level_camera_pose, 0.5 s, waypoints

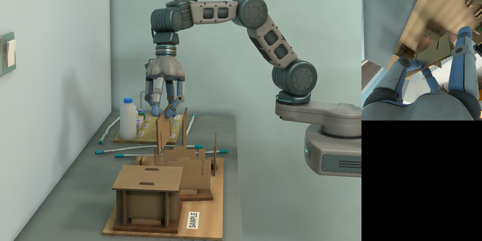R -40 418 1640, -1 96 -28, 97 -5 -22, 0, tips 0 -8 156, 109 0 150, 0 9 157, -98 0 156. Base. Camera 651, 0 26 97, 100 -1 0
R490605660499596472597495478000t500500500i500500500m500500500r500500500 B500500500

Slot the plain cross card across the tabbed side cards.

R490609656503594466599500511000t500521486m500469475
